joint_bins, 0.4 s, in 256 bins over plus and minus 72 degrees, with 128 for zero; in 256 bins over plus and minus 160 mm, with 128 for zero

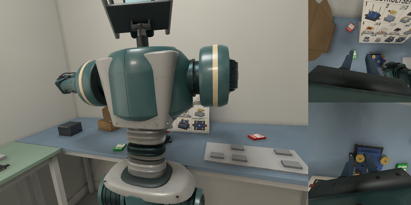R joints 84 4 -100 101 -98 82 -101, 332 65 92, 0 0 -100, -34 94 0, 33. L joints 84 72 -59 129 -95 91 43, 418 268 308, 46 -10 -88, -21 -98 0, 36. Torso joints 489. Base. Camera -458 -214 419, 91 36 -20, 35 -93 -8

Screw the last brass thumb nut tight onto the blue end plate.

131 128 125 128 130 125 52 77 128 128 128 128 128 128 128 84 128 128 128 128
